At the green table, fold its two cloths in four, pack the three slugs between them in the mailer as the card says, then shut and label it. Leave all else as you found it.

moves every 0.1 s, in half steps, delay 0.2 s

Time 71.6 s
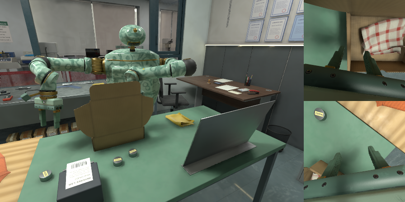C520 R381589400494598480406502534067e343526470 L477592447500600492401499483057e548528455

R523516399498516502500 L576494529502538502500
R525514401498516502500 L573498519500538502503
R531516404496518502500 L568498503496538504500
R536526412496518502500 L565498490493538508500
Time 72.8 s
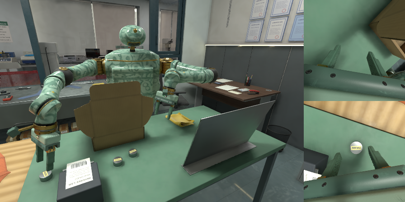C520 R396603363486597481418500557067e385538442 L512593435476596485420489560067e586544482

L485512423492538505500
L475512426492538505500
L465514431492538505500
L454514439492538505500
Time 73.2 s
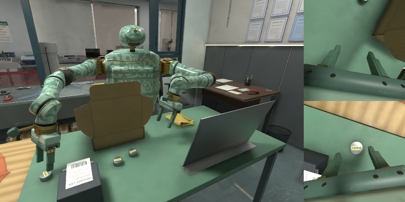C520 R396603363486597480418500557067e385538442 L511595419468594488440490579067e580549475

L443512448490538503500
L433510455490536503500
L424512463492536505500
L420512467492538505500
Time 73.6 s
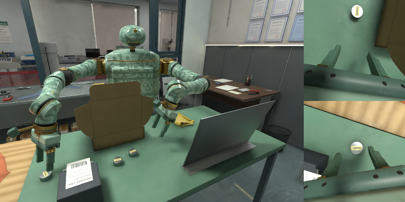C520 R396603363486597480418500557067e385538442 L499599406462592493467493594067e567553466

L418512466492538505500
L418510466492538503500
L418510466492538503500
L424508469492536505500
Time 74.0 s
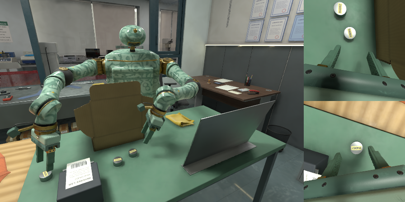C520 R396603363486597480418500557067e385538442 L485602399458591500492496600067e549555458

L449506483494522504500
hold
hold
hold
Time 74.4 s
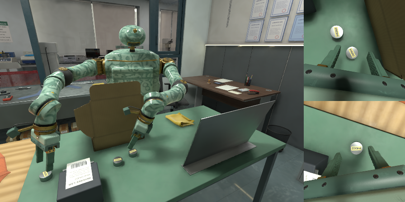C520 R396603363486597481418500557067e385538442 L474603395456590504509499600067e535555455

hold
hold
L498498502
hold
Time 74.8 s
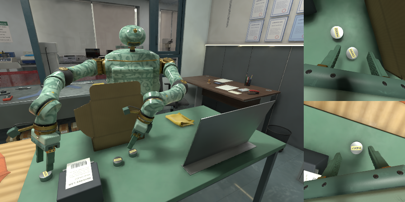C520 R396603363486597480418500557067e385538442 L474603395456590504508500600067e535555455

L498498502
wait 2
L500498502
R496516500 L504516500
R486546493 L510546497
R486564493 L512564497
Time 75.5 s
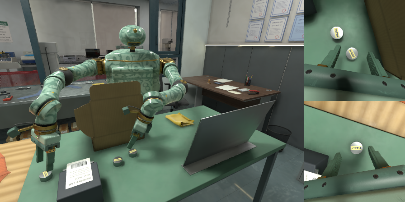C520 R396604363486597480418500557067e386539442 L474604395456590504508500600067e535556455

R494562496 L508560499
R498542500 L502542500
R500518502 L500520502
hold
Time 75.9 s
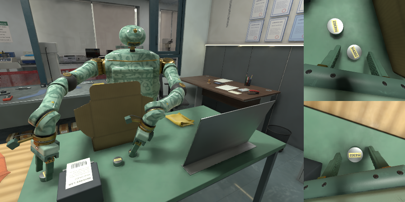C520 R394616361487597481418500557067e391547442 L476615395456590504509500600067e533561456

hold
R500500502500500500480 L502498500500500500480
hold
L500498502
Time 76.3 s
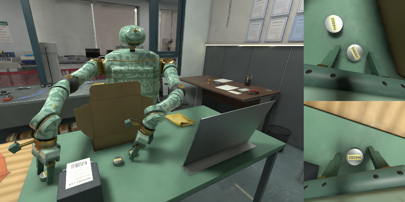C520 R394617362486597480418500557067e391547442 L476617395456590504508500600065e533562456

hold
R502498500498500500479 L500500500500500500479
hold
R500498500500500500500
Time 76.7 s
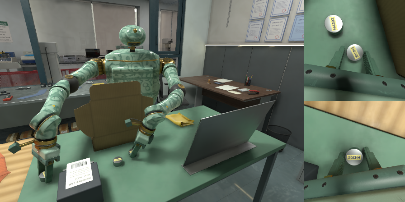C520 R394617362486597481418500557039e391547442 L476617395456590504508500600039e533561456

hold
hold
hold
hold
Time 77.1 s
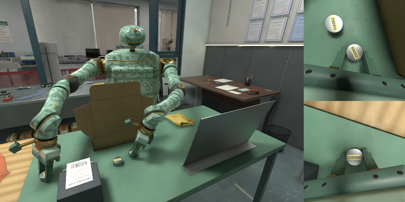C520 R394617362486597480418500557039e391547442 L476617395456590504509500600039e533561456

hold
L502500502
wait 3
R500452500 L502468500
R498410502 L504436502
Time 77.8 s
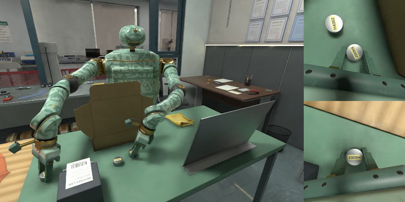C520 R394617362486597480418500557039e391547442 L476617395456590504509500600039e533562456

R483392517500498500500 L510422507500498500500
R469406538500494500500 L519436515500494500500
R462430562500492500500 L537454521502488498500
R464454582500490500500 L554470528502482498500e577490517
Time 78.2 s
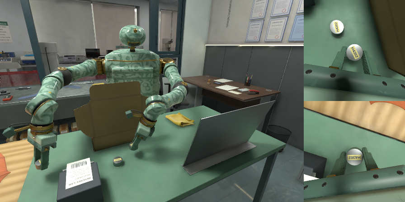C520 R391599365486597480417500556039e378534444 L478604396457590503506500600039e539557456

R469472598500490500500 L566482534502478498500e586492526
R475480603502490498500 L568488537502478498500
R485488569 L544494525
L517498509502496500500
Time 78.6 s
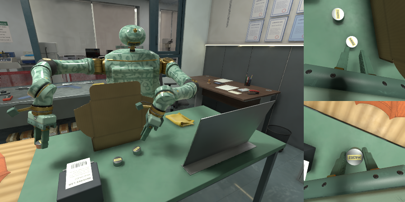C520 R384592385488597478413501549039e356527457 L492599403458591496490499599026e556555461

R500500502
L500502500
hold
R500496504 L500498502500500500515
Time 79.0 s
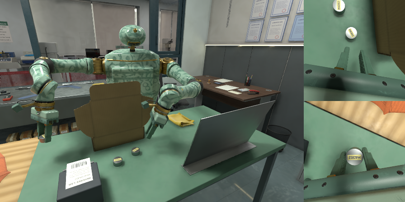C520 R384592386489597479413500549039e354527459 L493599403458591497489499599026e558555462

R508494533500498500500 L488506495500506500500
R519492575500494500500 L471518490498512502515
R536488597500490500500 L459524487498516502500
R554488590500490500500 L457524487498518502510
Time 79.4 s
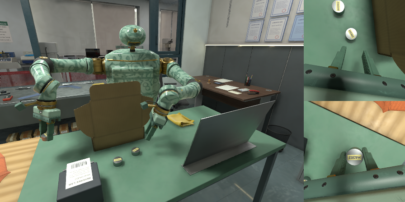C520 R386592393489597479412500547039e350526463 L490601401458591499494499600056e555556461

R577492571500490500500 L463526485498516502500
R595496554502488500500 L471530486498514502500
R605494549502488500500 L477532490498510502500
R609494547500488500500 L484536495
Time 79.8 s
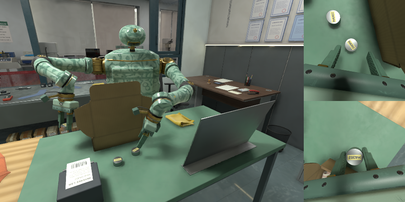C520 R400590409490597477408500540039e349524464 L482607399456590503506499600066e544559458

R609494547500488498500 L490540497498502500500
R609494545500488498500 L494540498498500500482
R603500543502488498500 L498530498
R596508540502488500500 L498512500500500500478
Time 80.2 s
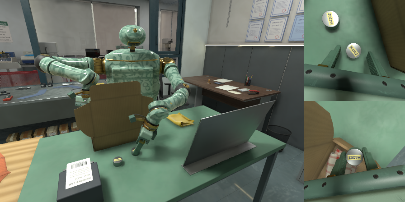C520 R423589418492597477405500532039e361522454 L479616398456590504509500600048e539562458

R574530533500492500500 L500500500
R549560521500494498500
R523582512
R508588505
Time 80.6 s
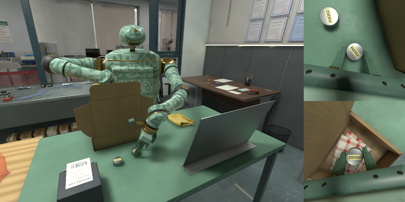C520 R439599425494597477403500526039e373526447 L479617397456590504509500600039e538563458

R500576502
R498562502498500500513
R498538502
hold
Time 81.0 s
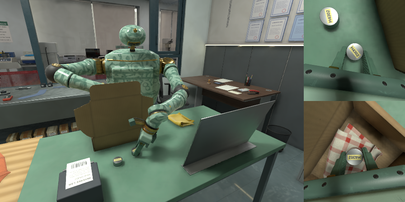C520 R440614425494597477403500525052e376535445 L479617397456590504509500600039e538563458

hold
hold
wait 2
R500456500 L502454502
R498414500 L508414505500496500500
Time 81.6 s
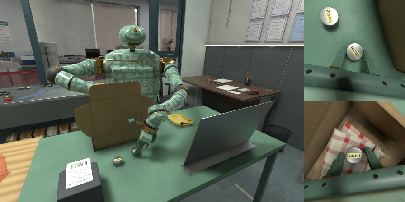C520 R440615425494597476403500525052e376537445 L479617397456590504509500600039e538563458

R490398503502500500500 L531408516500490498500
R475410510504500500500 L556434530502482498500
R453428515506500498500 L580460537504474498500
R431444519508500499503 L593474544504470496500
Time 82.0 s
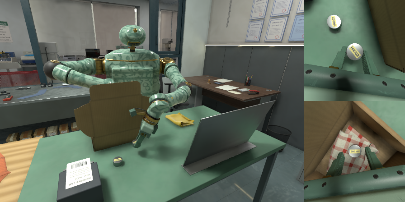C520 R437596426494597477403500525052e372525448 L485602400457590500501500600039e550557459

R412456524512500499500 L595480554504468496500
R404464528512500497500 L588480560504466496500
R400468529514500497500 L574480569506466496500e588474562
R398470529514500499503 L557480582506468496500
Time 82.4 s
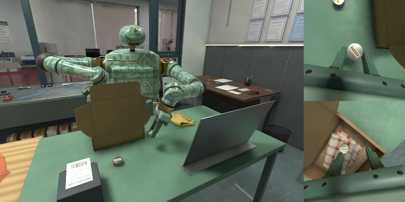C520 R423587429496599483403500525055e355521459 L502598409460591493481499598039e571555470

R398470529514502499500 L540480593506468494500
R398470531514502499500 L523480600507468492500
R398468529514500499500 L503482600509468491500
R406470528512500499500 L488486595509468489500
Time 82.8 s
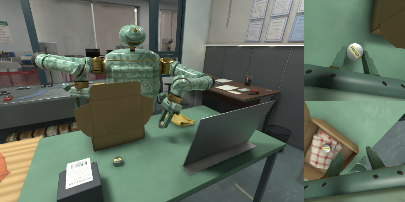C520 R403581435499600493403501526058e339522477 L513594426465593487458497591039e585549483

R441482518508500499500 L470488586511470485500
R475494508504500500503 L457490577513472481500
L444494564515472481500
L433494550513472483500
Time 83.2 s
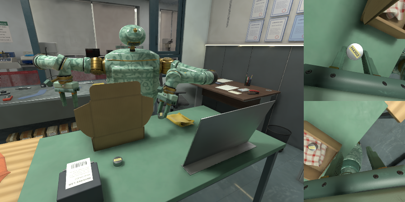C520 R387576440501600499403501525058e333524488 L509591445477596486438497579039e585543481

L424494527507470486500
L420494505503468492500
L413494480498468498500
L408494460494468504500e407488450
